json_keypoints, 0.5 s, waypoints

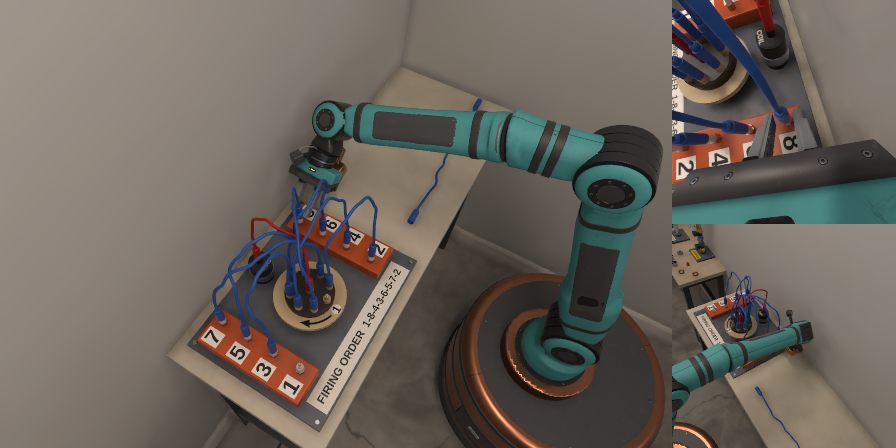R 797 -85 92, 26 58 -77, 91 -41 0, 26. Camera 625 523 1014, 8 -53 -84, -98 -17 2
{"arm": {"points": [765.6, -155.0, 184.6, 776.0, -76.1, 92.0, 817.6, -94.6, 92.0]}}

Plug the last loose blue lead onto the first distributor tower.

{"arm": {"points": [753.8, -179.9, 210.4, 763.5, -101.8, 117.1, 804.3, -119.5, 117.2]}}
